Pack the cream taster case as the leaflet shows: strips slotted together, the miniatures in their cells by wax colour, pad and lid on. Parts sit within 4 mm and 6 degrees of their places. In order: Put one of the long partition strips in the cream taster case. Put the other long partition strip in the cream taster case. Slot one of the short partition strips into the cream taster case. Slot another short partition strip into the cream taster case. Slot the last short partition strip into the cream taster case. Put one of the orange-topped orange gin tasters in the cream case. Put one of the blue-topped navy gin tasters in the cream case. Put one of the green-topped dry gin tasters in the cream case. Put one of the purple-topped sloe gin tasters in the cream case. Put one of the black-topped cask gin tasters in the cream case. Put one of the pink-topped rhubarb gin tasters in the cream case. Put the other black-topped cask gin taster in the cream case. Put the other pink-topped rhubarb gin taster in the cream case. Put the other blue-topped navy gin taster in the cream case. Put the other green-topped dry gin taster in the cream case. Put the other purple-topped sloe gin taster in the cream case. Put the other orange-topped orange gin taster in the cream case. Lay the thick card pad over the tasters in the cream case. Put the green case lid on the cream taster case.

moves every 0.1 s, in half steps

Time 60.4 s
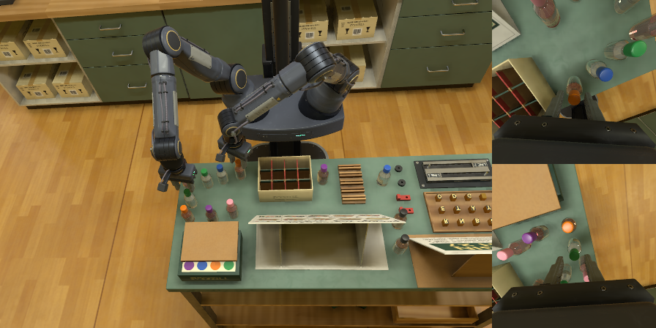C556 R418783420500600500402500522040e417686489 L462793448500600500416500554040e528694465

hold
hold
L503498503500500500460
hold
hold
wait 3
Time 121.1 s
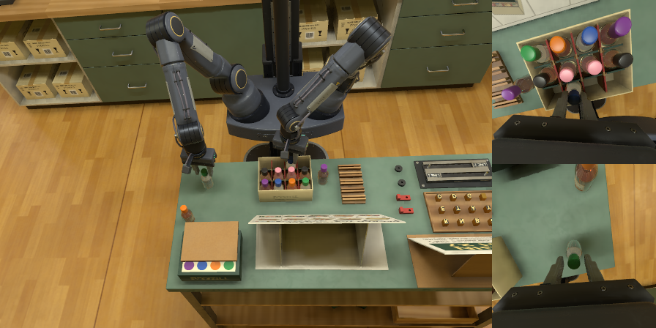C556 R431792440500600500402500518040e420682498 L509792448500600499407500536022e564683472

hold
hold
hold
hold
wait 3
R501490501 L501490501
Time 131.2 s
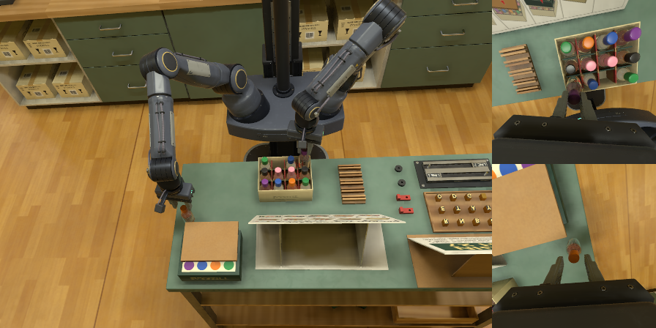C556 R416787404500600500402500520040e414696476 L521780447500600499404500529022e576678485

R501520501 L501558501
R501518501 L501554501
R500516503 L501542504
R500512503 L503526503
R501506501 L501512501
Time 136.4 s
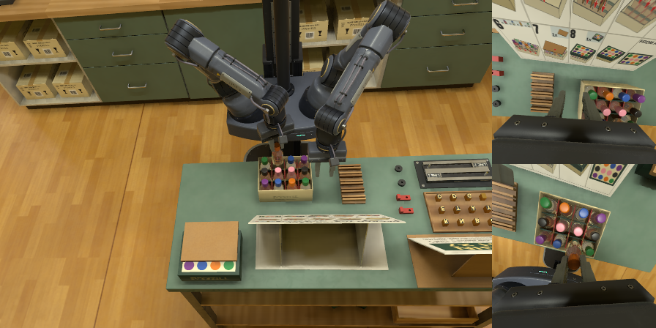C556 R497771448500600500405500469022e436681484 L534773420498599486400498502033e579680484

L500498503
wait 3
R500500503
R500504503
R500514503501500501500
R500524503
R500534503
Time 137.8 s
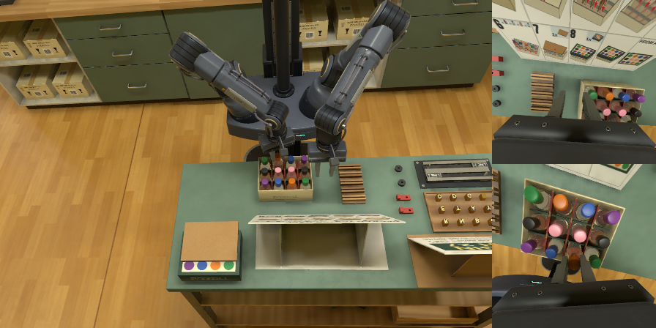C556 R497788448499600501405500469022e439685475 L534773420498599486400498502033e579680484

R501524501
R499512501500500500511
hold
hold
hold
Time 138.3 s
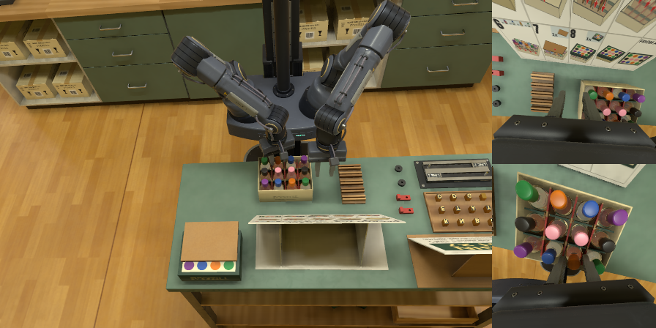C556 R497791448500600501405500469033e440686473 L534773420498599486400498502033e579680484

hold
hold
R500490503
R499476501500500500537
R497458494
R490442484497502500500
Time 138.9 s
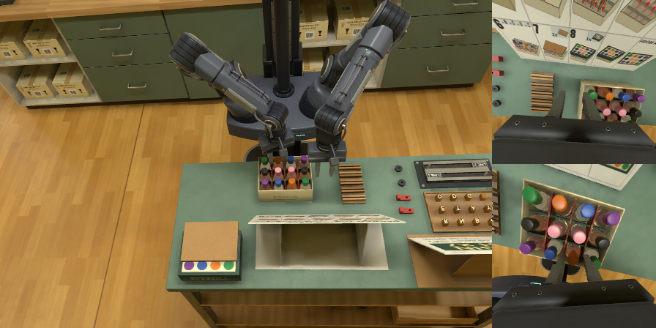C556 R497786447500600500405500469044e439685475 L534773420498599486400498502033e579680484

R477434461493504498500
R461434437490506498500
R446444407487510498500
R437454389484512498500
R430468381483512497500
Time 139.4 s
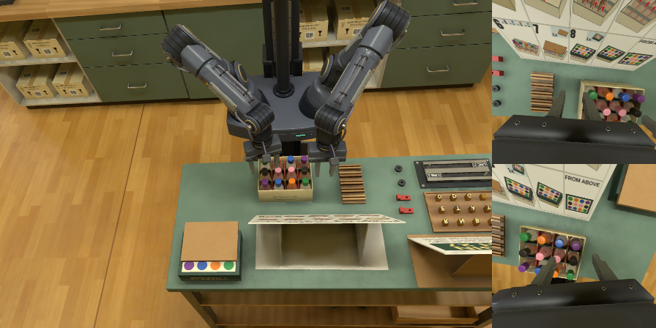C556 R485771425501599490403499477070e433683482 L534773420498599486400498502033e579680484

R429478380482510498500e479518478
R426488374482512498500
R427494376482512498500
R426496374482512498500
R429498377482510498500
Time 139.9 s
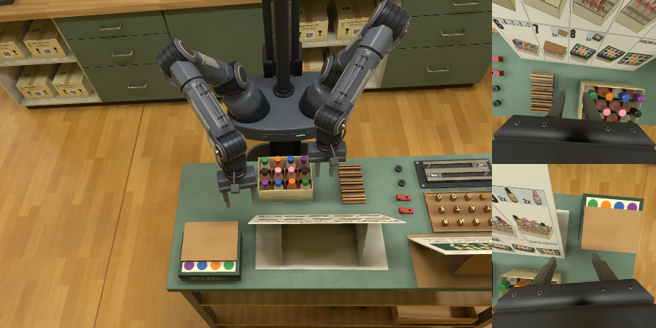C556 R465769392501597475401498487070e428689474 L534773420498599486400498502033e579680484

R427504376482512498500
R429510374482512498500
R430522376482512498500e491564436
R433536381482510498500
R435550390482510498500
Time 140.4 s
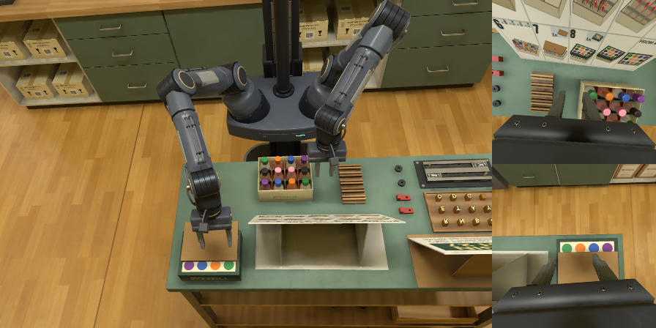C556 R447774360500592461400499497070e426703459 L534773420498599486400498502033e579680484

R444556401482510498500
R457558424484508498500
R471554447490506498500
R488538473
R499522490497502500500
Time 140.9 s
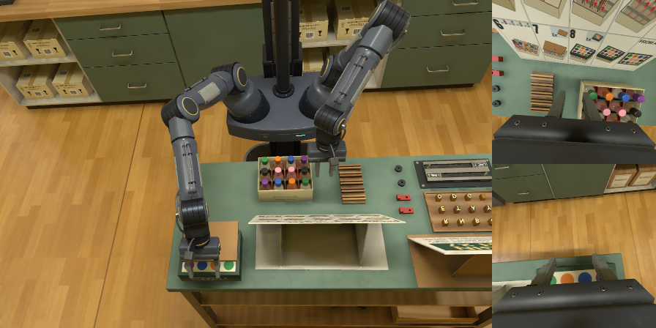C556 R438787345499589454400500503070e427718449 L534773420498599486400498502033e579680484

R503510500
hold
hold
R501498501
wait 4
R500504503
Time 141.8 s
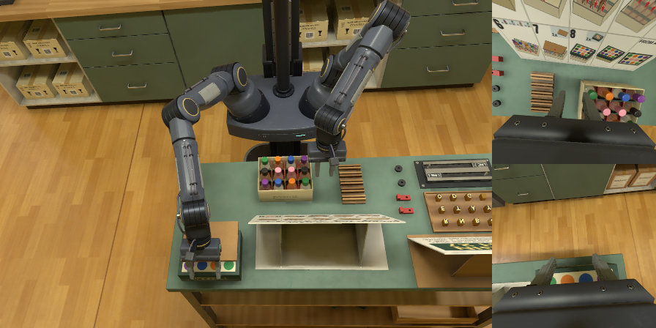C556 R438788345498588453400500503070e427719448 L534773420498599486400498502033e579680484

R500512503
R500522506
R501530504
R501532504
R500530503
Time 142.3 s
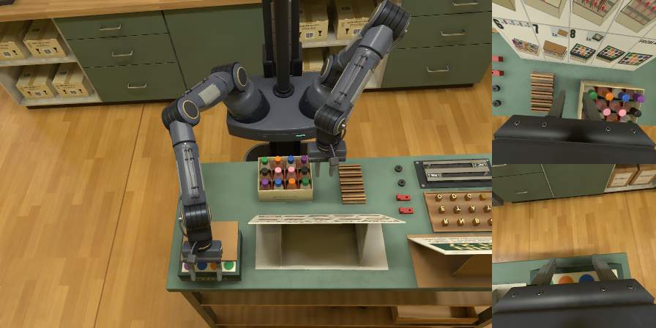C556 R438794345498588453400500503070e427721447 L534773420498599486400498502033e579680484

R500522503
R500512503
R501504510
R501500521
R501498533
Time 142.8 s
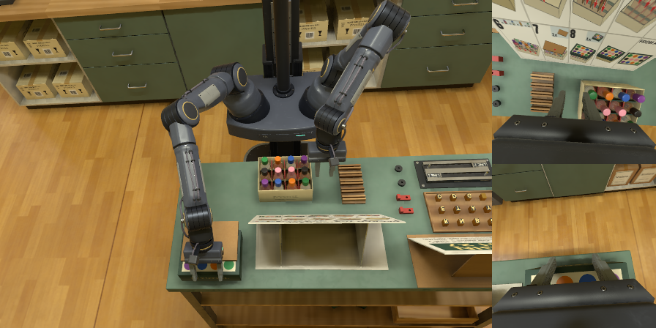C556 R438798347498588453400500503070e426720448 L534773420498599486400498502033e579680484

R501498541
R501498544
R502498545
R503498544e484476524
R503498544e487476524
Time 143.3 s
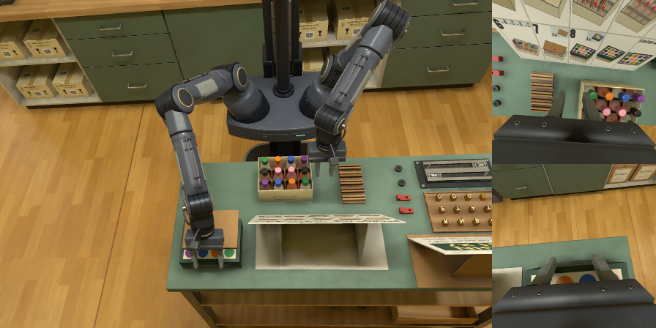C556 R439798358498588453400500503070e423712454 L534773420498599486400498502033e579680484

R501498544
R501498544
R502498542
R502496537
R501480521
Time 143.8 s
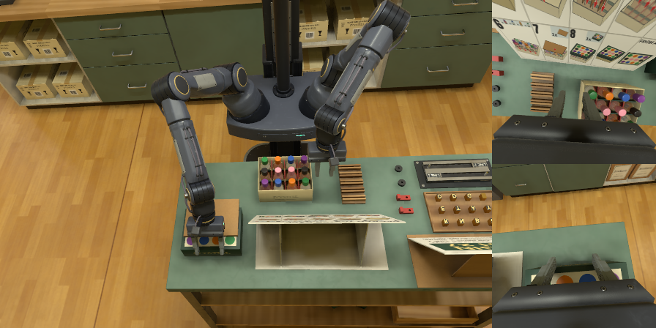C556 R439798368498588453400500503070e421705460 L534773420498599486400498502033e579680484

R503460506
R503452500
R501452499
R500470500
hold
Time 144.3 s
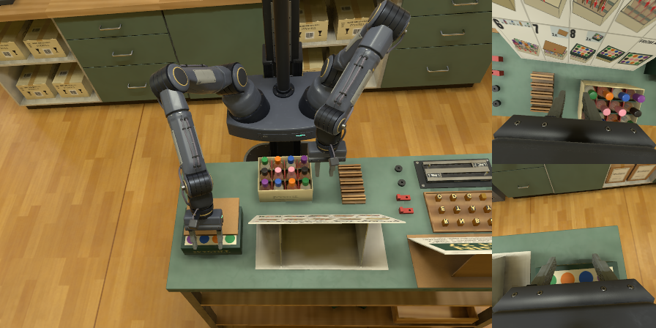C556 R439788368498588453400500503070e421701464 L534773420498599486400498502033e579680484

R500498503
hold
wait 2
R501498501499500499460 L501498501500500500467
R501498501499500499460
R501498501500500500460
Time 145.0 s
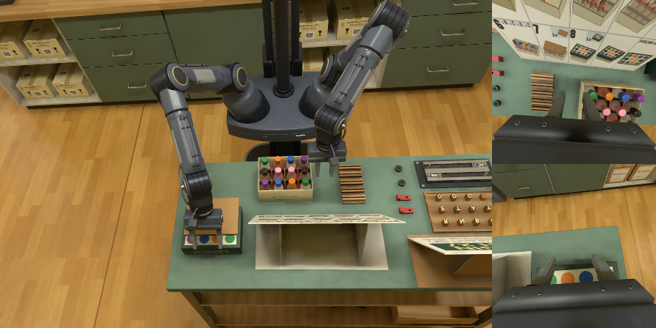C556 R439788368499588453400501503067e421701464 L534773420498599486400498502032e579680484

hold
R500498503499500501460
R499498501499500501460
R501498501500500500469
R501498501
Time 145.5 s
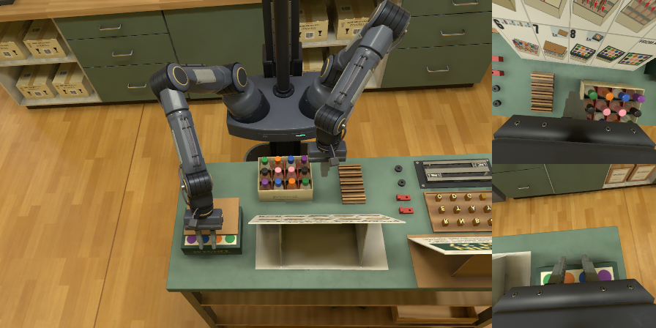C556 R439788368499588453400500503024e421701464 L534773420498599486400498502000e579680484

hold
hold
hold
hold
R496496507503500500500 L492500500
R488494517506500500500 L479500495501500501500
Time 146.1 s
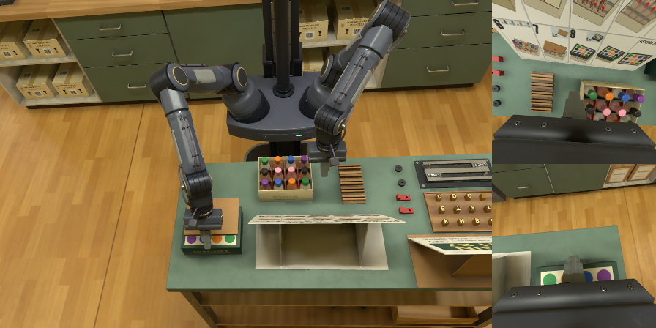C556 R439788369499589453400500503000e421701464 L533773420498599486400498502000e578680483

R474492536513500499500 L456504489503500500500
R458490557523498498500 L430508482506500500500
R441486577533498496500 L404512476506500500500
R426484593541500496500 L386514468506500500500
R425484598541500496500 L379516467506500500500
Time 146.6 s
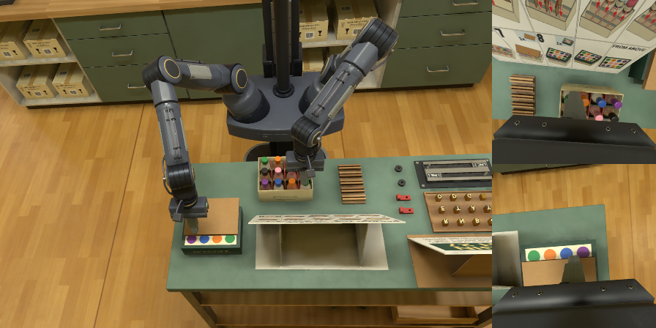C556 R426785384501597474400501503000e415699471 L514775414498599490400498502000e567685470

R429488594538498496500e471502525 L376516467507500502500e414552425
R443498577533498496500e476508515 L376516467507502502500
R461512554524500499500e484512501 L380516465507502502500
R477518534514500500500 L382520467507500502500
R491518514 L393522470506500500500
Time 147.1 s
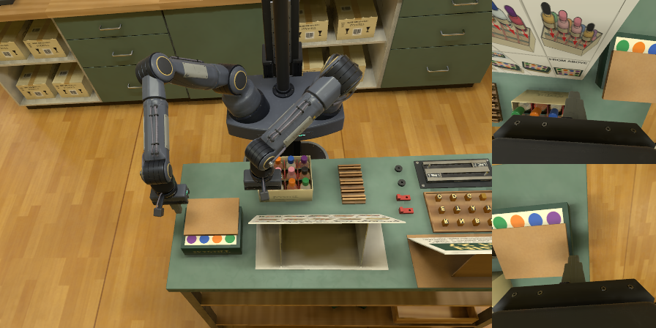C556 R413786401503600498400503502000e409700475 L481780404497600498400498502000e542700453

R500510506503500500500 L413526476504500501500
R503504503 L438530482
L465528489501500501500
L486522497
L500512500
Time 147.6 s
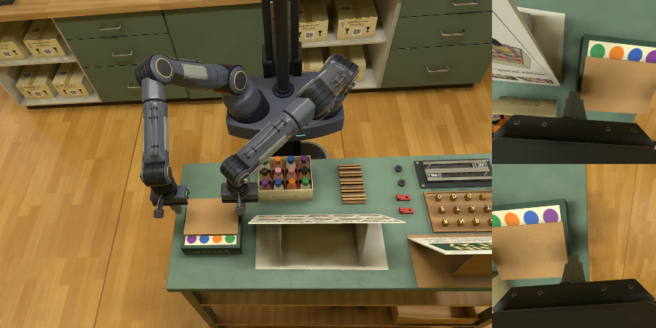C556 R413788401503600500400503502000e409700475 L466787400498600501400498502000e527713449

L504504501
hold
hold
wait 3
R506496503 L504498501
hold
